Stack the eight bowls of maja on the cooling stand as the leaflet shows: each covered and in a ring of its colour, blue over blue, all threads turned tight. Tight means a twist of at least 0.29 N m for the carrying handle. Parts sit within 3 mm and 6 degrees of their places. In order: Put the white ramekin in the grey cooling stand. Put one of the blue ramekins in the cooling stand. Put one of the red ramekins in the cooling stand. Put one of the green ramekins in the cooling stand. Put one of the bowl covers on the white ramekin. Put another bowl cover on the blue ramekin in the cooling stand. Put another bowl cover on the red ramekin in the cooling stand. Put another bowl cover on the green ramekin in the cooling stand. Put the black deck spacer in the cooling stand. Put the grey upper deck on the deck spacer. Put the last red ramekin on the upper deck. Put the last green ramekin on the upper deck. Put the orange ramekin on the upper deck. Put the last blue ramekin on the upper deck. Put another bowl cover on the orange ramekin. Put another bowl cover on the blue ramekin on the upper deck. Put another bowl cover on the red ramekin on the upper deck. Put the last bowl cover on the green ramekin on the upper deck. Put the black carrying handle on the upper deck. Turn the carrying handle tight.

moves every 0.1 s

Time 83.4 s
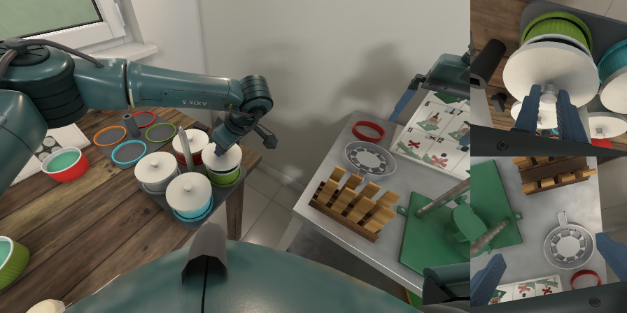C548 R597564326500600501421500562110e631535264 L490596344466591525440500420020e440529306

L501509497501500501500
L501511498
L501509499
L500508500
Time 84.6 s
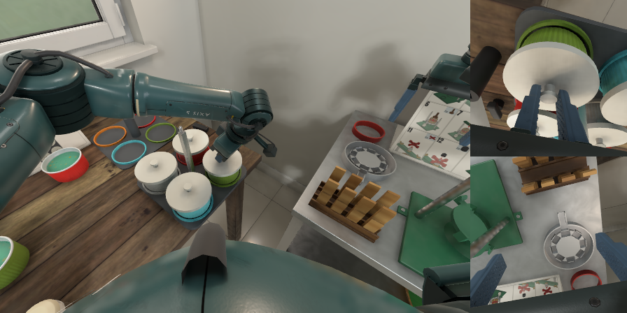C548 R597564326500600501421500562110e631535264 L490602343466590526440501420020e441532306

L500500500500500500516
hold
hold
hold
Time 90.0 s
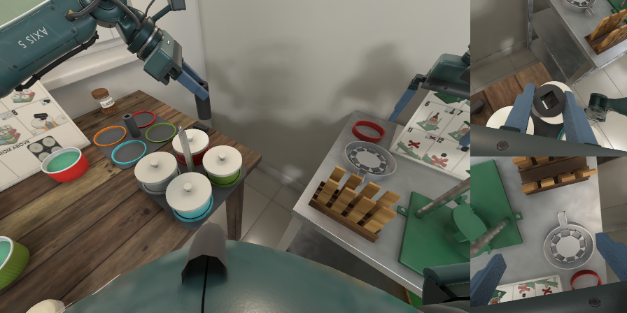C548 R597564326500600501421500562110e631535264 L481554350563576513519501402033e399537293

L466475469500498500500e467490474
L467490470e468497472
L477504480e477501478
L489511490499500500500e488506488
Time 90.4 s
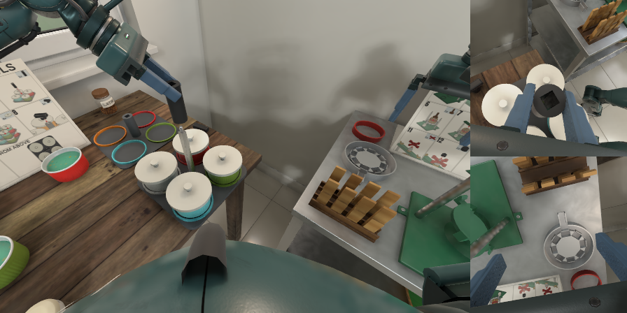C547 R597563326500600501421500562110e631534264 L470550340563576514521501402033e387534282

L497508497
hold
hold
hold
hold
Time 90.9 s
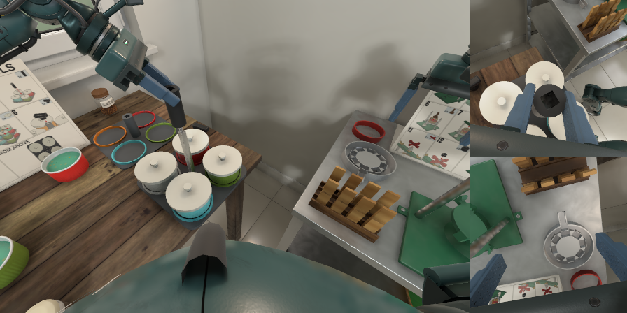C548 R597564326500600501421500562110e631535264 L470552340563576514521501402033e386536281

L500507501
L500514501
L500516501
L500513500
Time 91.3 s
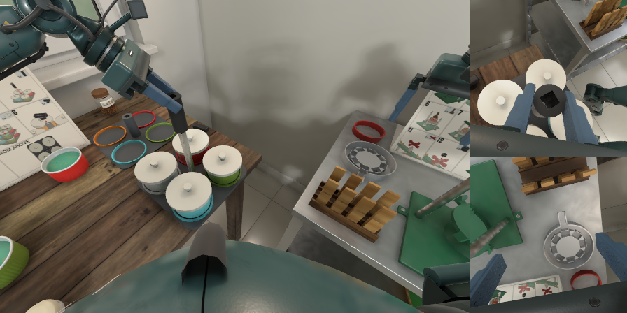C548 R597564326500600501421500562110e631535264 L470557340563576514521501402033e386538281

L500511500
L500512500
L500517500
L500527500500500500500
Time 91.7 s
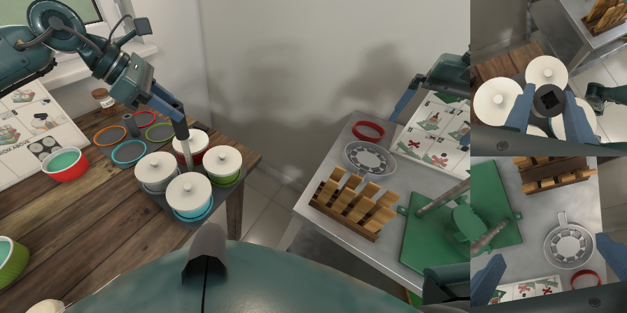C547 R597564326500600501421500562110e631535264 L470562340563576514521501402033e385540280

L500536500
L500542500
L500546500
L500547500
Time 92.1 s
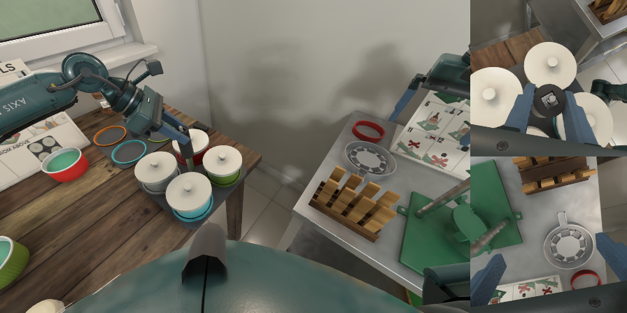C548 R597564326500600501421500562110e631535264 L470581340563576514521501402033e385548279

L500547500
L500545500e501515497
L500537500
L499527500
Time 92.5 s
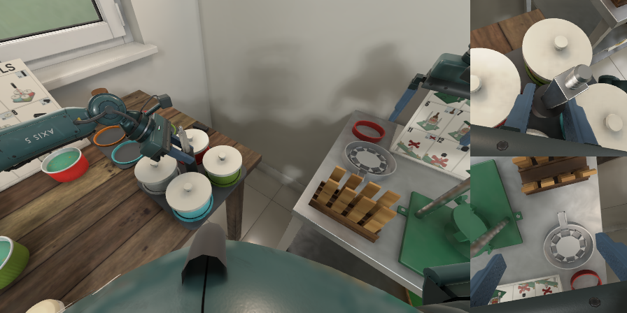C548 R597564326500600501421500562110e631535264 L470598340563576514521501402033e385554277

L499518500
L500512500
L500506500
L500502500
hold
hold
L500500500
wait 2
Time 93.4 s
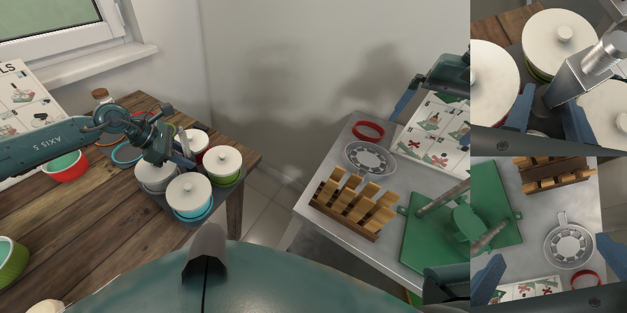C548 R597564326500600501421500562110e631535264 L470602340563576514521501402033e385557277

hold
L500500500500500500511
hold
hold
hold
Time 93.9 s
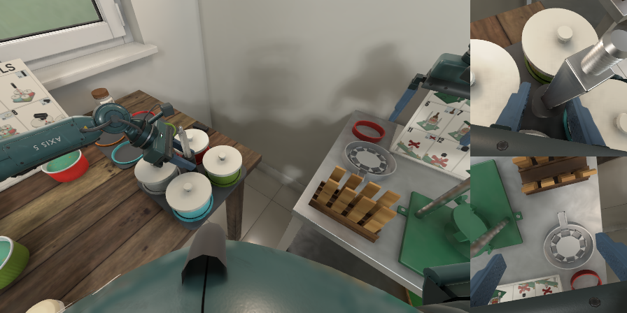C548 R597564326500600501421500562110e631535264 L470602340563576514521501402044e385557277

L500496500
L500486500
L500473500
L500459500
